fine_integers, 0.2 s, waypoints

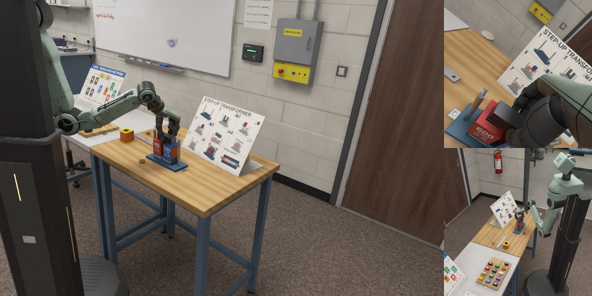R 224 -460 1018, 0 0 -100, 77 -64 0, 28, tips 20 31 149, 31 78 150, 9 78 150, -13 51 67. Base. Camera -1127 -687 1569, 92 -2 -40, 1 -100 7
22430,-46011,101837,28402,13379,-96,2750,1975,3145,14850,3063,7792,15021,885,7819,15006,-1334,5148,6726,0,0,0

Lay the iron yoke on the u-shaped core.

22430,-46011,102837,28387,13516,67,2739,1977,3239,14833,3061,7881,15018,873,7786,14969,-1329,5065,6776,-3,1,5
